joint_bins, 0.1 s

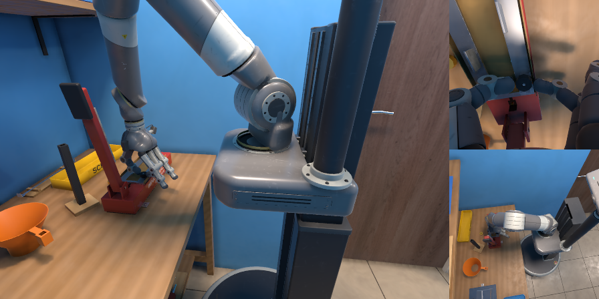R joints -25 38 -45 128 40 40 125, 461 -112 78, 0 0 -100, -97 25 0, 27, tips 0 -26 157, 30 108 171, 0 24 160, -30 107 170. Torso joints 810. Base. Camera 85 561 511, 11 -90 -43, -99 -12 -1

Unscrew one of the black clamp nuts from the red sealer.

122 133 120 128 134 135 160 29 128 128 128 128 128 128 128 128 128 128 128 128 128 128 128 128
